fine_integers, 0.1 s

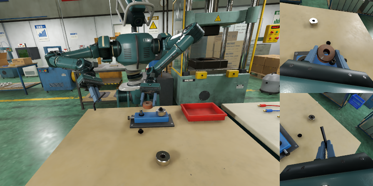R 500 -236 205, 70 30 -65, 65 -65 40, 7. L 427 5 123, 70 -31 -64, -41 -91 0, 55. Base. Camera 1091 -116 434, -93 11 -34, 14 99 -5
49969,-23623,20544,24826,12887,12928,700,42720,479,12282,26381,-5606,12346,5482,0,0,0

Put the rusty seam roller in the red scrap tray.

49964,-23608,20606,24816,12881,12930,0,44541,3408,12687,26243,-6296,11851,4485,-8,-5,-1
